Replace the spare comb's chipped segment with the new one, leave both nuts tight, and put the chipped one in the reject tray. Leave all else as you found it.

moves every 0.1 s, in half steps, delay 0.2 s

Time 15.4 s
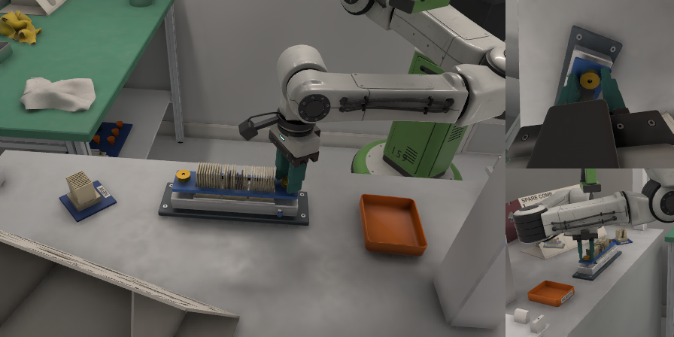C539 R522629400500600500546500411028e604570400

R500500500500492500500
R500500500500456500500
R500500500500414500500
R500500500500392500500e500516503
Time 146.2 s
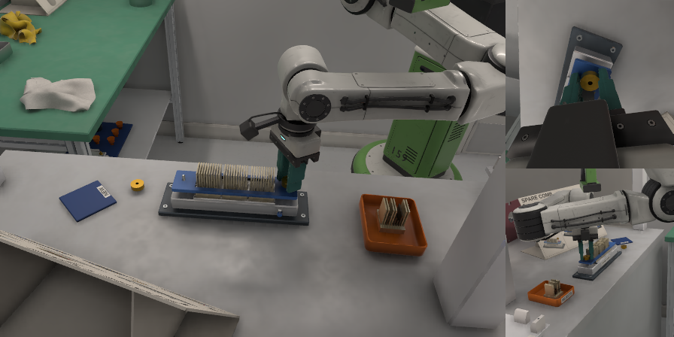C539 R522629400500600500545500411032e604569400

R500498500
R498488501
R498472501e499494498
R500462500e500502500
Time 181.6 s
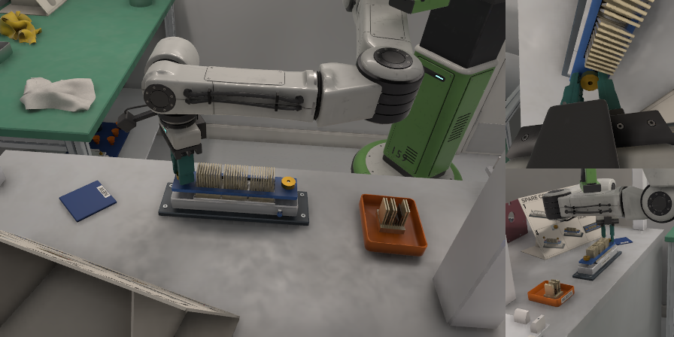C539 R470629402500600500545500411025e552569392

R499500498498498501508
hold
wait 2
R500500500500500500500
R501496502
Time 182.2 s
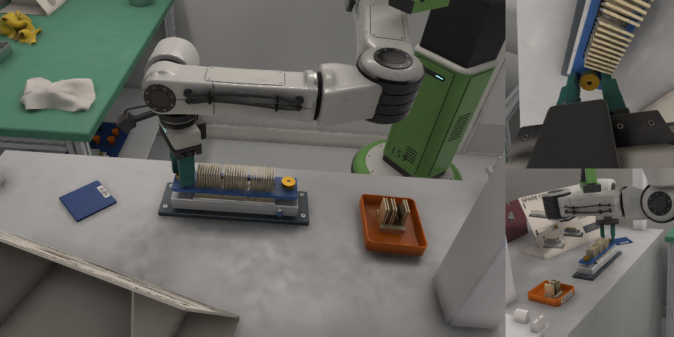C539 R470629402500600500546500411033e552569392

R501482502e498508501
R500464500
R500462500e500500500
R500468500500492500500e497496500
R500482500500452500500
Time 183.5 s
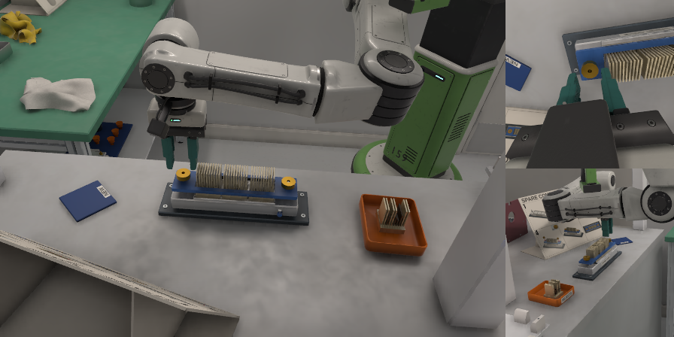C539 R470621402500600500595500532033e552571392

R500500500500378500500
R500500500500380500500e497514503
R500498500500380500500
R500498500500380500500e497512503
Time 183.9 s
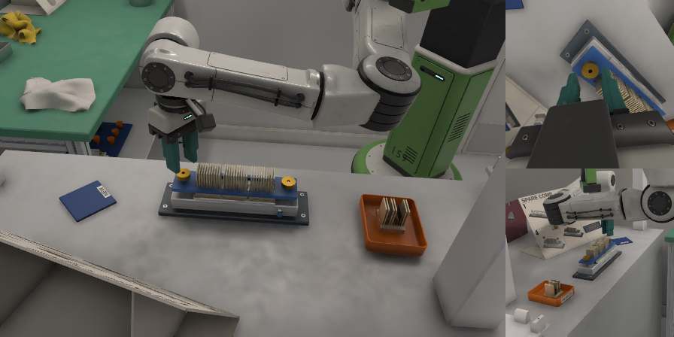C539 R470621402500600500546500589033e552574393

R501500502500378500500
R501500502500378500500e500514503
R500500500500380500500
R500500500500380500500
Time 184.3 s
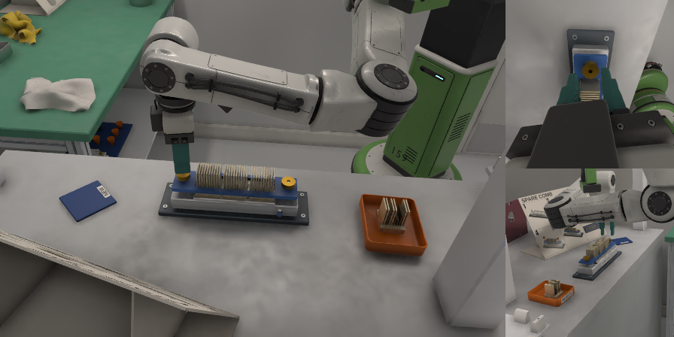C539 R470621402500600500452500588033e551577393

R500500500500380500500e494518505
R500498500500378500500
R500498500501380502500e497518505
R500500500500382500500
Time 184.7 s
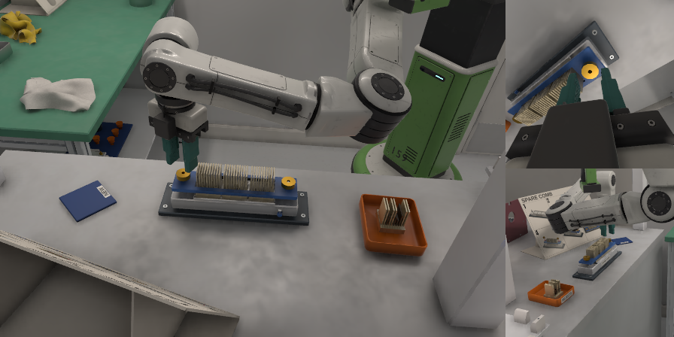C539 R470621402500600500405500530033e550581394

R501500502500384500500e498514504
R500500503500382500500e497508503
R500500500500386500500
R500516500500424500500e504508502
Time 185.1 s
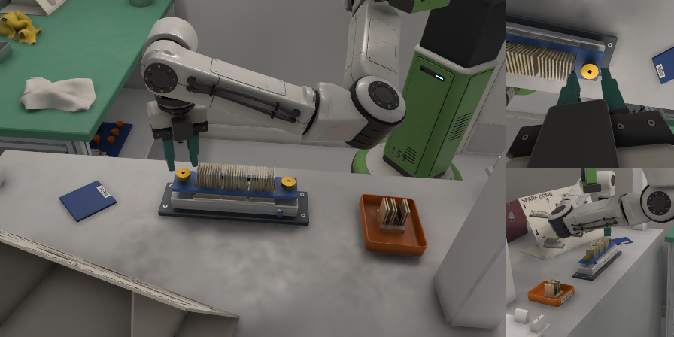C539 R470621402500600500421500439033e550584395

R500532500500468500500e510496497
R500536500e513486494
R498532501e513486494
R500518500e505488496
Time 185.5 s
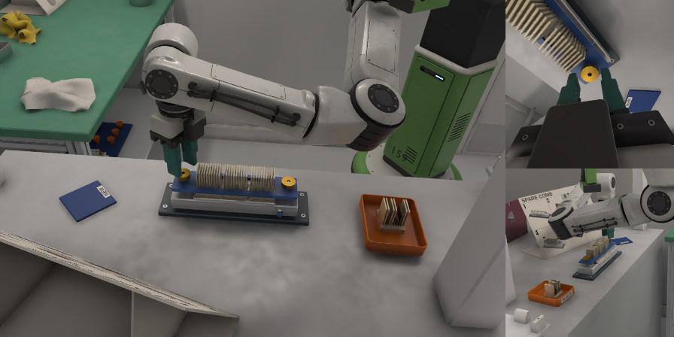C539 R470626402500600500446500416033e551584395

hold
hold
R500500500498500501467
hold
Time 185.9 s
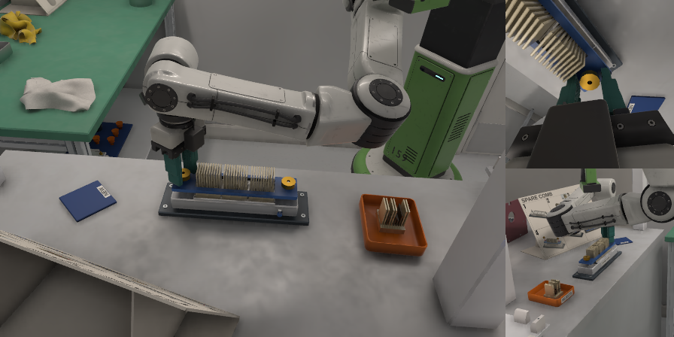C539 R470629402500600500446500416033e551583395

R501500502500500500500
hold
hold
hold
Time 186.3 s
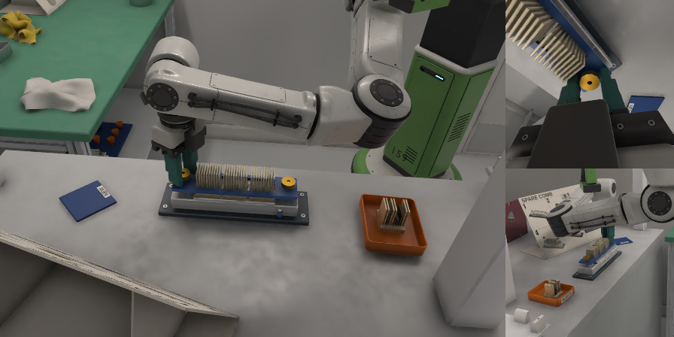C539 R470629402500600500446500416027e552583395

R500498500500506500500
R500498500500540500500
R500498500500582500500e502484496
R500498500500606500500
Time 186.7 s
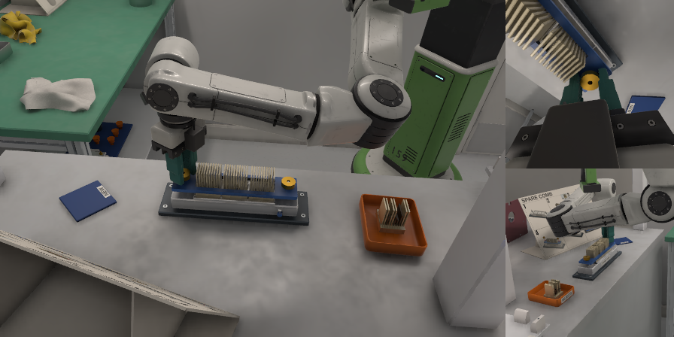C539 R470629402500600500437500422027e552583395

R500498500500610500500e500478494
R500498500500612500500
R500498500500612500500
R500498500500612500500e499478496
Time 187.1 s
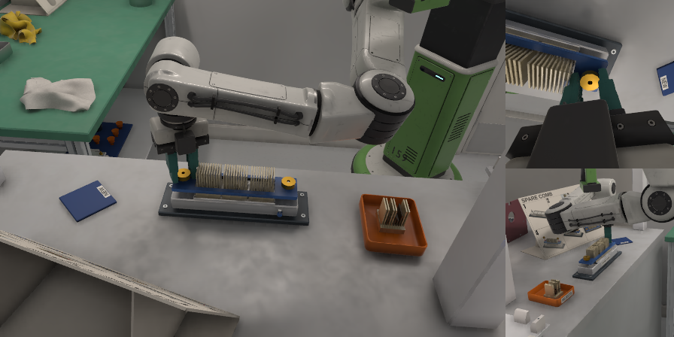C539 R470629402500600500401500489027e552579393

R500498500500612500500
R500498500499612498500
R500498500499612498500e500484497
R500498500500612500500
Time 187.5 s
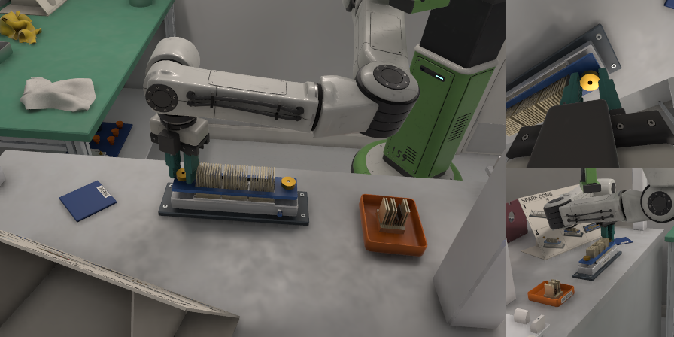C539 R470629402500600500424500564027e552575393

R500498500500610500500
R500498500500610500500e500484497
R500498500500612500500
R500498500500612500500
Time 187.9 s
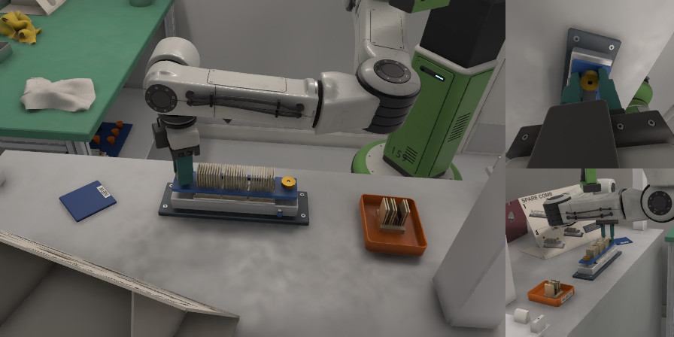C539 R470629402500600500493500600027e552573392

R500498500500612500500e499486498
R500498500498612501500
R500498500498612501500
R500498500500612500500e499488498
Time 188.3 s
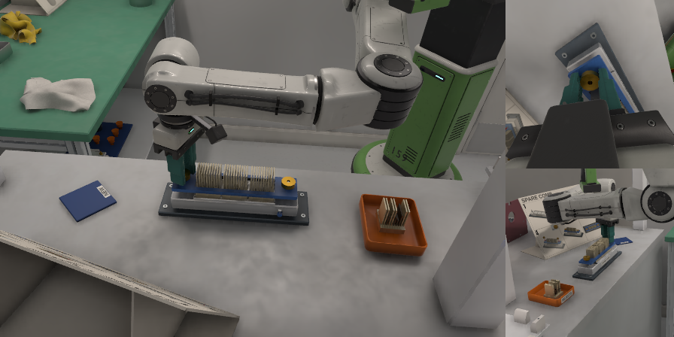C539 R470629402500600500567500574027e552570392

R500498500500612500500e502494499
R500498500498612501500
R500498500500612500500
R500498500500610500500
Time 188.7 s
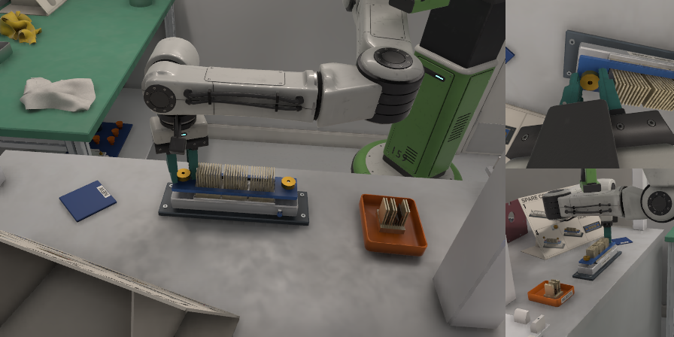C539 R470629402500600500600500502027e552569392

R500498500500610500500
R500498500500612500500
R500498500500608500500
R500498500500572500500
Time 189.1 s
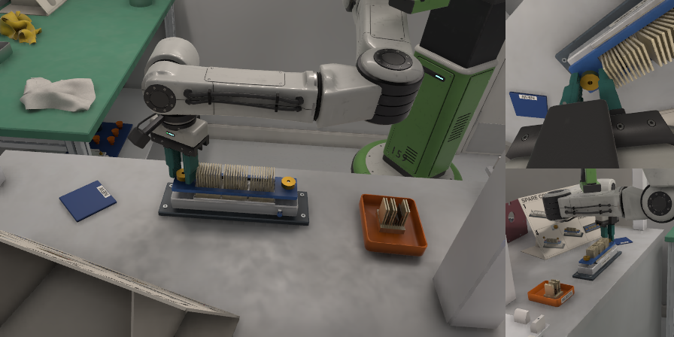C539 R470629402500600500571500430027e552569392

hold
hold
R500498500500500500500
hold
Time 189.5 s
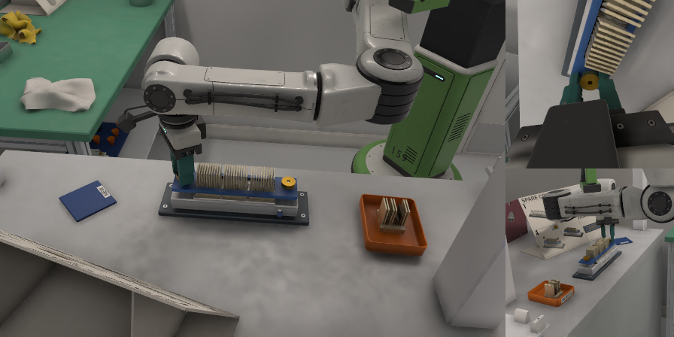C539 R470629402500600500546500411027e552569392

R500498500500500500510
R500498500500500500506
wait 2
R500498500
hold
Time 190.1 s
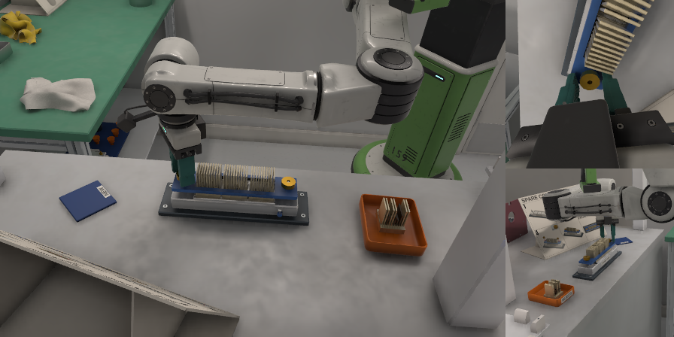C539 R470629402500600500546500411033e552569392

R500490500
R501474502e500500500
R501462502e500500500
R501464502e500500500
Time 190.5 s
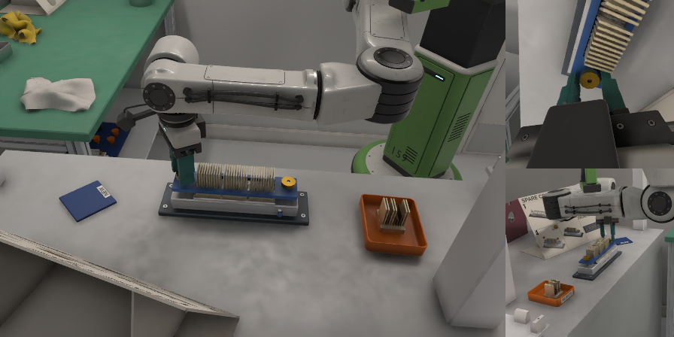C539 R470626402500600500546500411033e552569392

R500474500500478500500
R500486500500434500500
R500496500500396500500e498508501
R500500500500382500500e500498500
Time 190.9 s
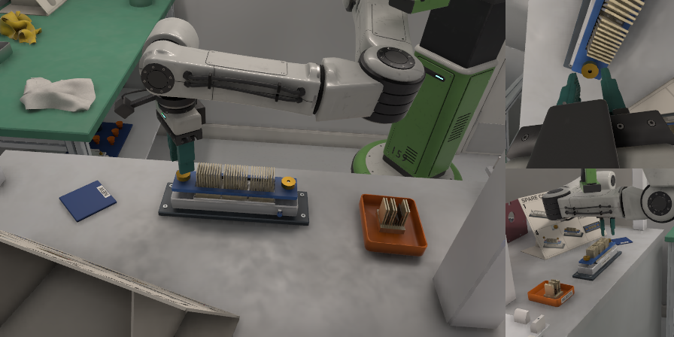C539 R470621402500600500563500422033e552569392

R500500500500378500500
R500500500500378500500e500502500
R500500500500380500500
R500498500500380500500
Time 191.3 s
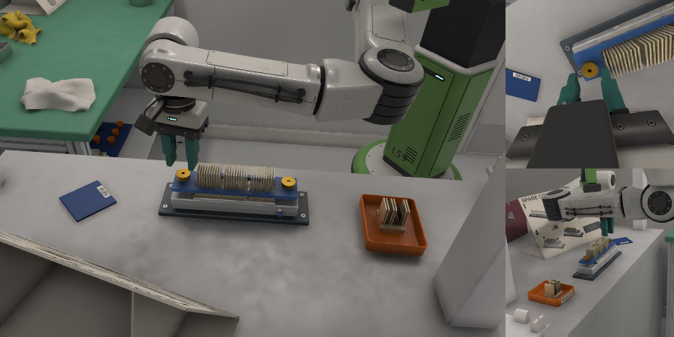C539 R470621402500600500600500498033e552570392

R500498500500378500500e498510501
R501500502500378500500
R500500500500380500500
R500500500500380500500e497512503
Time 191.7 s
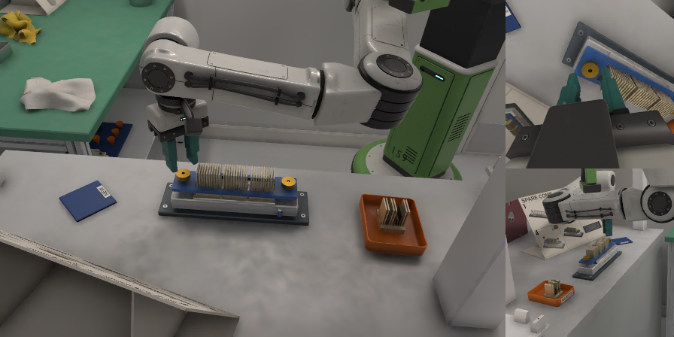C539 R470621402500600500566500575033e552572392

R500498500500380500500
R500498500500378500500
R501500502500378500500e497512503
R501500502500380500500
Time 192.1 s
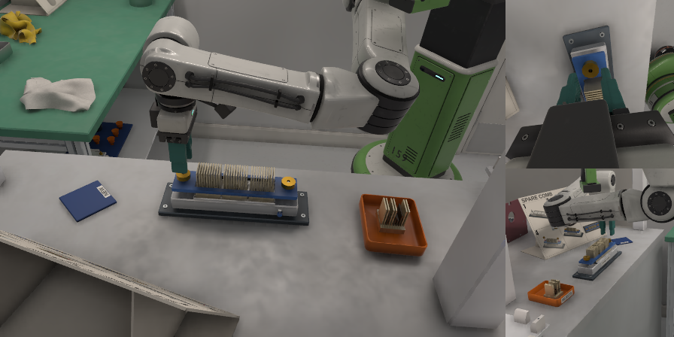C539 R470621402500600500485500599033e551576393

R500500500500380500500
R500500500501380502500e497520505
R500500500501378502500
R500498500500378500500e497520505
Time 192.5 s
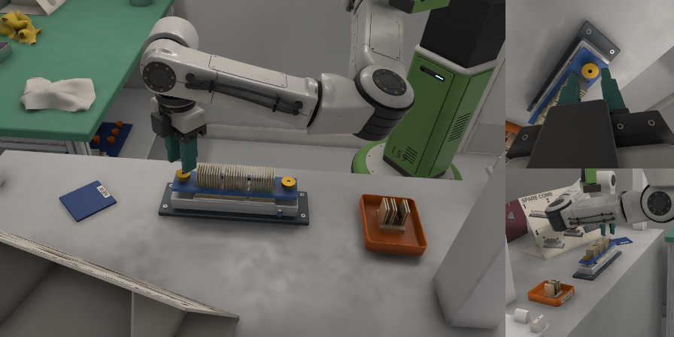C539 R470621402500600500415500552033e551579394

R500500503502380499500
R500498500500380500500e494518505
R500500500500380500500e497508503
R500500500500382500500e501506502
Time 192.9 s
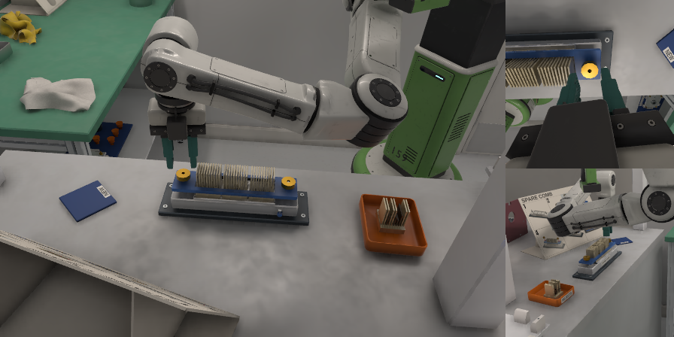C539 R470621402500600500405500468033e550584395

R501506502500402500500
R501524502500446500500e506504500
R498536501500482500500e509488495
R502534499e512482493
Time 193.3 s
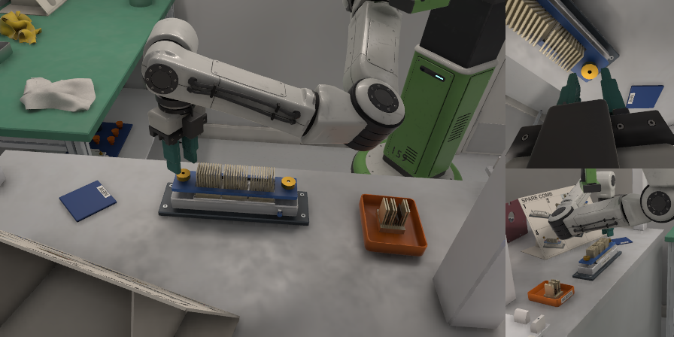C539 R470623402500600500445500417033e550585396

R500526500e509486495
R500512500
R500504500
hold
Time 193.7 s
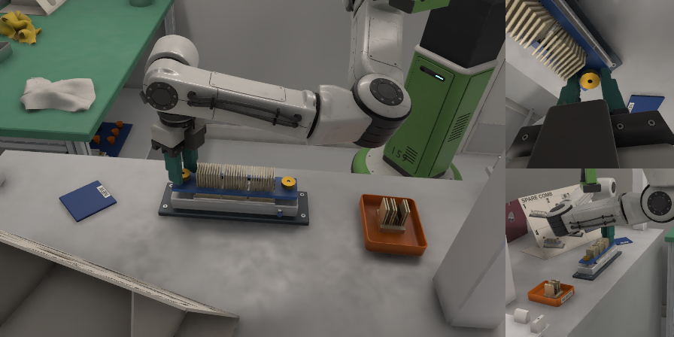C539 R470629402500600500446500416033e551582394

hold
R500498500500500500467
hold
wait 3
R500500500
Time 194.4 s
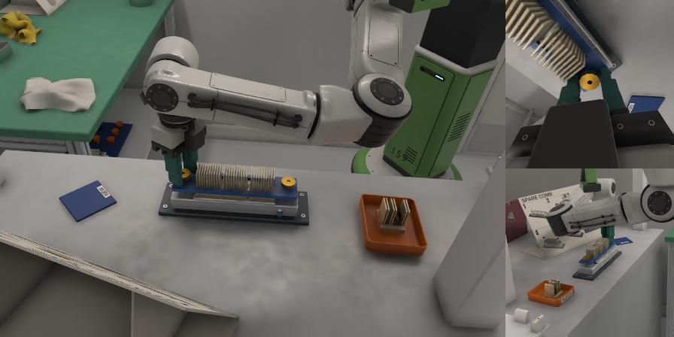C539 R470629402500600500446500416028e552582395

R500500500500502500500
R500500500500536500500
R500500500500580500500e502486496
R500500500500604500500
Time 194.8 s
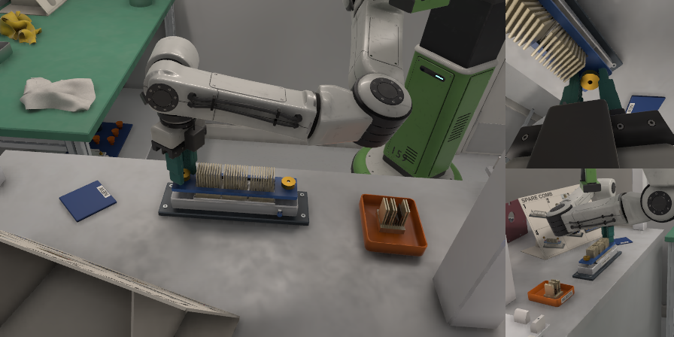C539 R470629402500600500443500418027e552582394

R500500500500610500500e503480495
R500500500500612500500
R500500500500612500500e503478495
R500500500500612500500
